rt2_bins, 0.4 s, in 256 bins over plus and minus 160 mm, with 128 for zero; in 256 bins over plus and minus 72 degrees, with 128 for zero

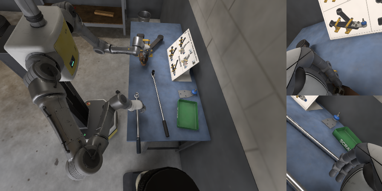R 486 -228 145, 0 0 -100, 99 17 0, 43, tips 14 21 134, 25 81 135, 7 80 136, -11 81 131. L 614 340 95, 0 -1 -100, -76 -65 1, 9, tips 17 -39 133, 26 -65 135, 7 -62 134, -11 -46 60. Base. Camera 442 -614 1025, 10 49 -87, 99 -8 7

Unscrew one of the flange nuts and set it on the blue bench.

0 128 128 128 128 128 128 149 128 128 128 128 128 128 128 128 128 128 128 128 128 127 128 128 128 213 255 128 127 128 128 128 128 128 128 128 128 128 128 128 128 128
